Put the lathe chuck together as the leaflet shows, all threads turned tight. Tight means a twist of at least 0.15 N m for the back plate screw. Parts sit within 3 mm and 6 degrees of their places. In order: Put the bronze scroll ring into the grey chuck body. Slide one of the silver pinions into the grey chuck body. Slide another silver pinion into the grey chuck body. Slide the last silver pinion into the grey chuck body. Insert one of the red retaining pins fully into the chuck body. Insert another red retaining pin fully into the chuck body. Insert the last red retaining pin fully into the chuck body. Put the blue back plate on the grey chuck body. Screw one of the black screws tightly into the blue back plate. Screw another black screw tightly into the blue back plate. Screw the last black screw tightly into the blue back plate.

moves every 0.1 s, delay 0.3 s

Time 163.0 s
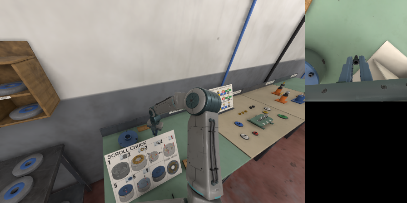C532 R504665386500600501595500468012e546554330

R439495489500464501500
R438495489500464500500
R439495489500464500500
R445497490500467500500
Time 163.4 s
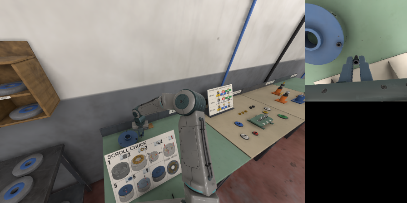C532 R477662382500600501598500521012e536558335

R453499492500472500500
R465509494500479501500
R476518496500486501500
R488520498500493501500
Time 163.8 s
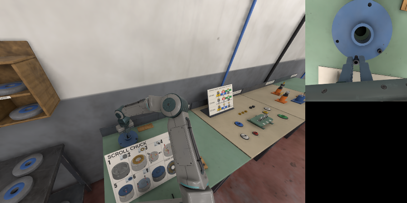C532 R452660377500600500574499567012e523566340

R496516499
R500509500
R501503500
hold
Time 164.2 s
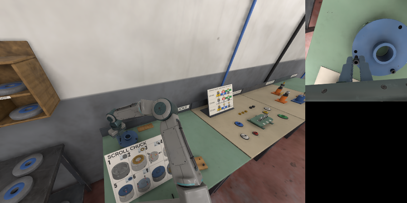C532 R441667375500600500557500582012e515574344

hold
R500503500500496500500
R500507500500493499500
R500510500500493500500
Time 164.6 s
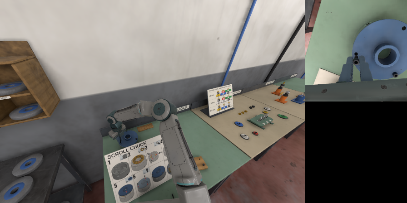C532 R441669375499600500557500582012e515574344

R499510500500494500500
R500510500500496500500
R500510500
R500510500
